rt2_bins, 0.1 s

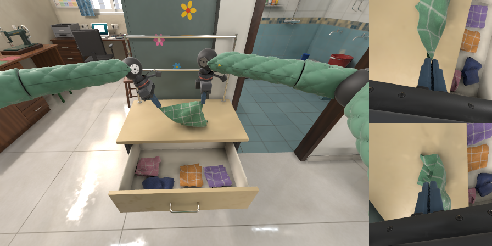R 822 -95 959, 0 1 -100, -100 -3 0, 2. L 796 136 953, 5 -43 -90, -100 -5 -3, 2. Base. Head 0 39. Camera 151 2 1367, 77 0 -64, 0 -100 0

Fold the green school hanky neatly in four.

0 123 126 138 128 128 128 252 126 126 139 128 129 126 245 128 128 128 128 128
